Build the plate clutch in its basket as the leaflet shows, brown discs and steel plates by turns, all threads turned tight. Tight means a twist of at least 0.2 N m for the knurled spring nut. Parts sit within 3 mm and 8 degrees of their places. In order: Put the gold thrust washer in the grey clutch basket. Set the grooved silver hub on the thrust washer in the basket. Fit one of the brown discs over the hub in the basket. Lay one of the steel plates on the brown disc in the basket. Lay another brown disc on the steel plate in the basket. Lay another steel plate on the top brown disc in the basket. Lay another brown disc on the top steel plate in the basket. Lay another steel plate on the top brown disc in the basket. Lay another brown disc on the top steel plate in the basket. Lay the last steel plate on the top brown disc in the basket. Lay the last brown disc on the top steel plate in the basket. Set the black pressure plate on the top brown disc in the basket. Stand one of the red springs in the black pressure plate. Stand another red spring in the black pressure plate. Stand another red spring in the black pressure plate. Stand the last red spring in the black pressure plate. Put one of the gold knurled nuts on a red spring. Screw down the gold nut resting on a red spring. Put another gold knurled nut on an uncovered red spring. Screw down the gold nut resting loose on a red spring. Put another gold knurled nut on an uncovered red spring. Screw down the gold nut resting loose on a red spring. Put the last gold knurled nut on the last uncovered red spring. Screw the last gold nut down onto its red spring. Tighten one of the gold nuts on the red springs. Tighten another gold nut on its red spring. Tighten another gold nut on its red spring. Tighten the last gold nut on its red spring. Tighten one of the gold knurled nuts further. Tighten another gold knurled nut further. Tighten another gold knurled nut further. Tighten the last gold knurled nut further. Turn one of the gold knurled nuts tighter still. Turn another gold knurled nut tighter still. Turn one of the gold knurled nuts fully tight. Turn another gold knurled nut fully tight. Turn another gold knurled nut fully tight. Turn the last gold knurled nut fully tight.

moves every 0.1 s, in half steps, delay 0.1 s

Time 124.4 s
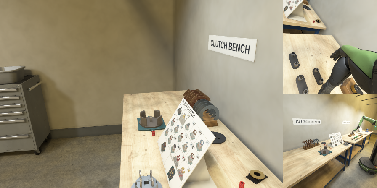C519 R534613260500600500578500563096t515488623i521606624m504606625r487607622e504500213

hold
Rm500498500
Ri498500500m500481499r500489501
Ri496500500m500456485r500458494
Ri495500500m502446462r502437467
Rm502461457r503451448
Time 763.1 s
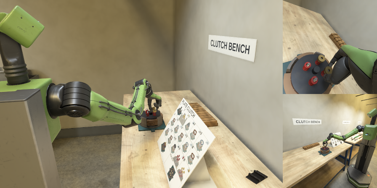C519 R515635561500600500580500561016t517526624i515569625m506544573r490541566e482607476

Rt483505500i515495500
Rt486508500i514493500
Rt494509500i505491500
Rt504511499i497489498
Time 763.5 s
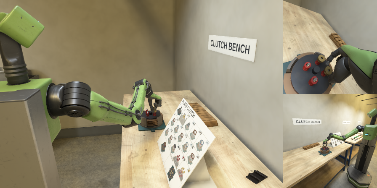C519 R515635561500600500580500560011t500529625i531566625m506544573r490541566e482607476

Rt510513499i493487497
Rt511507499i494491497
hold
Rt511506499i495493497
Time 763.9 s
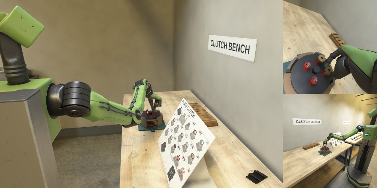C519 R515635561500600500580500560000t501537624i529559625m506544573r490541566e482607476

Ri494493497
Rt512507498i493493497
Rt513508497i493492496
Rt514509496i493491496
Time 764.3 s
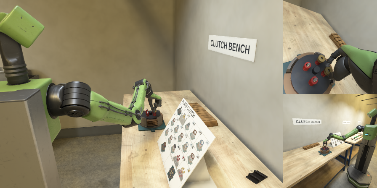C519 R515635561500600500580500561004t504534624i525562625m506544573r490541566e482607476

Rt513510497i494490497
Rt512511497
Rt508498500i497502500
Rt507496500i498504500
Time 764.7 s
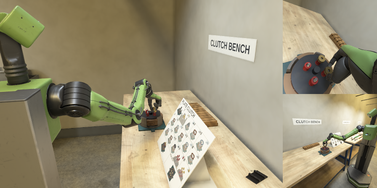C519 R515635561500600500579500561009t510530624i517565626m506544573r490541566e482607476

Rt505495500i498505500
Rt499496500i501504500
Rt491499500i508501500
Rt485504500i514496500
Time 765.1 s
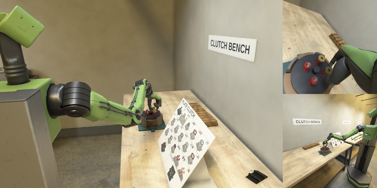C519 R515635561500600500580500561017t517525624i515570626m506544573r490541566e482607476

Rt484508500i515493500
Rt490508500i508492499
Rt500510500i500491499
Rt508512499i494488497
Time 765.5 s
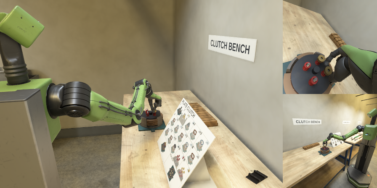C519 R515635561500600500580500560008t499531624i532564626m506544573r490541566e482607476

Rt510512499i493488497
Rt510506499i495492497
Rt510506499i495492497
Rt511506498i495493497
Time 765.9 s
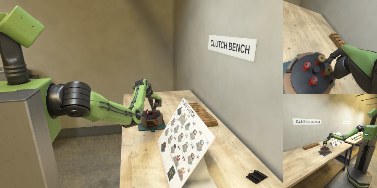C519 R515635561500600500580500560000t502536625i528559625m506544573r490541566e482607476

Rt512506498i494493497
Rt513507498i493493497
Rt514507497i493492496
Rt514509497i493491496
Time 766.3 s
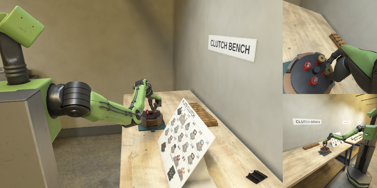C519 R515635561500600500579500561004t503534624i524562625m506544573r490541566e482607476

Rt514510497i495490497
hold
Rt508509498i499492498
Rt506501499i499500499
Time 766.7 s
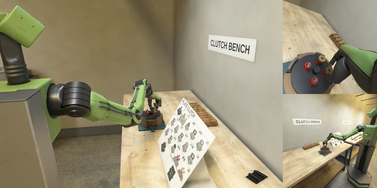C519 R515635561500600500579500561010t511530624i516565625m506544573r490541566e482607476

Rt506495500i498506500
Rt505495500
hold
Rt499498500i500501500
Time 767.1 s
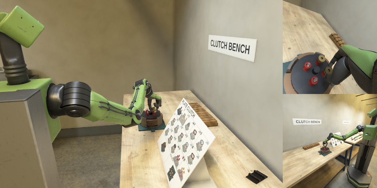C519 R515635561500600500580500561016t516526624i515569625m506544573r490541566e482607476

hold
Rt500501500
Rt500499500
Rt499499501m500499501
hold
Rt499499500
hold
R500494500
R500478500
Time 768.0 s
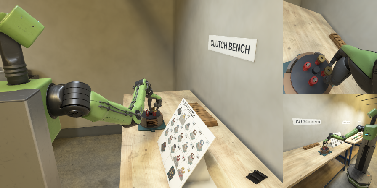C519 R515635561500600500580500560019t515523624i515570625m506543574r490541566e482607476

R499466502
R497464501
R498472499
hold
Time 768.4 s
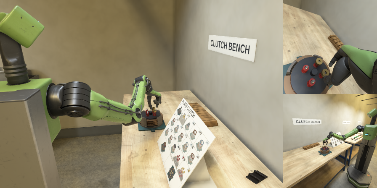C519 R515629561500600500580500560019t515523624i515570625m506543574r490541566e482605477

hold
R500500500
hold
R505500496498500499500t500496500i500504500
R520500485495502497500
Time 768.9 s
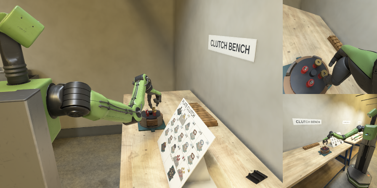C519 R515628561500600500580500560019t515523624i515570625m506543574r490541566e482604477

R541500472492504494500
R560500458487506494500
R571502449484508492500
R576500445482508490500
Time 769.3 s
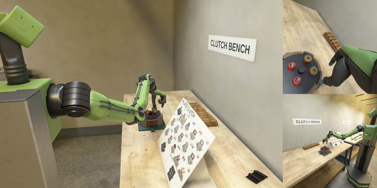C519 R525628554504600493582501558025t515519624i515574625m506543574r490541566e486603475

R575500442482508490500
R576500441482506490500
R576502441484506492500
R576502441483508493500
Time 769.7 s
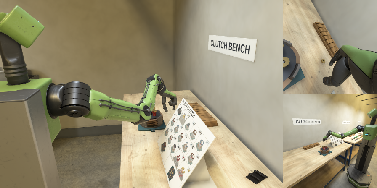C519 R541628542510597480585503553025t515519624i515574625m506543574r490541566e494601471

R575500442484508494500
R569498445487506494500
R560498451487506494500
R543500461491504496500
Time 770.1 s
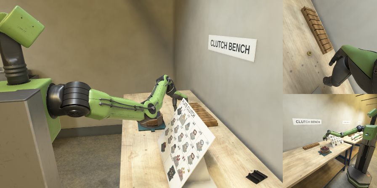C519 R556628530512594469587504549025t515519624i515574625m506543574r490541566e500597467

R528500476495502497500
R512500489
R503498495
R498498499500500500500
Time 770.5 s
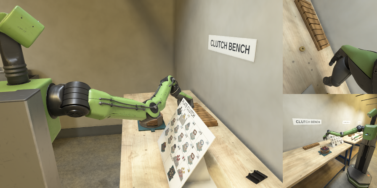C519 R562628525513593466588505547025t515519624i515574625m506543574r490541566e502595465

hold
R498500499 B502500502
B509500511
B521500524
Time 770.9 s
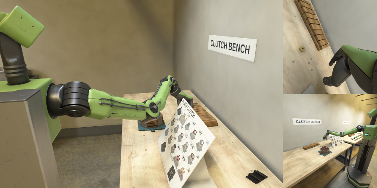C519 R561628526514593466588505547025t515519624i515574625m506543574r490541566e502596465

R497502508 B534501539
R495504511 B546502553
R493502510 B555503563
R495500503 B562504569
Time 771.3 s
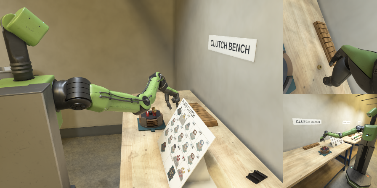C519 R542628560517593468581505558025t515519624i515574625m506543574r490541566e493595488

B565504573
B566505574
R497498500 B565505573
B561504568
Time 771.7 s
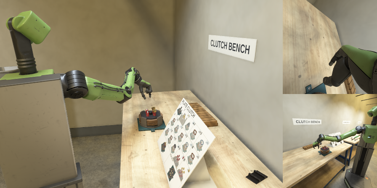C519 R499628614524593472567505574025t515519624i515574625m506543574r490541566e468596531

B554503558
B544502549
R503496494 B533502537
R506496495 B521501523
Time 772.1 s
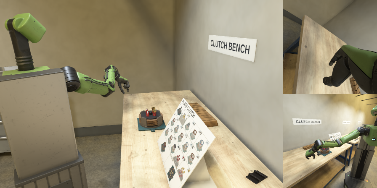C519 R458628649529593476554505584025t515519624i515574625m506543574r490541566e439596564

B510501508
R507498497 B505501496
B507501488
B513500480
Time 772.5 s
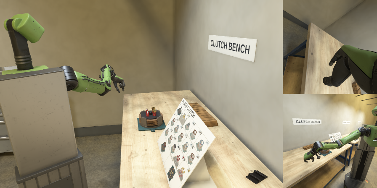C519 R453628653529593477553505585025t515519624i515574625m506543574r490541566e432596571

B520500472
R499502503 B526500463
B532499455
R503500498500500500500 B536499446
